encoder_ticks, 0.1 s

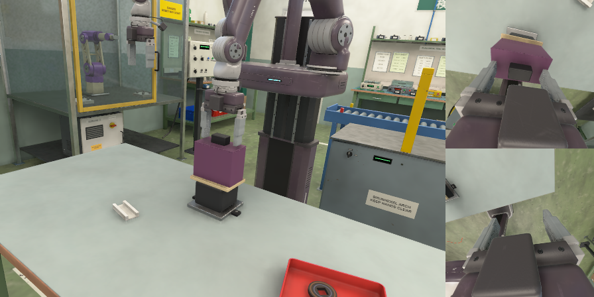R joints 36 3 29 107 -1 40 -36, 325 -384 369, 0 -1 -100, 0 -100 1, 94. L joints -21 26 39 95 1 19 26, 394 62 213, 1 -1 -100, 10 -99 1, 94. Torso joints 879. Base. Camera 1006 547 438, -75 -58 -31, -63 77 7
2459,2087,2376,3267,2041,2507,1643,94,1814,2347,2488,3132,2056,2265,2340,94,879,0,0,2048

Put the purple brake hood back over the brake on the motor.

2459,2087,2376,3268,2041,2506,1642,94,1817,2312,2474,3151,2055,2296,2338,94,879,0,0,2048
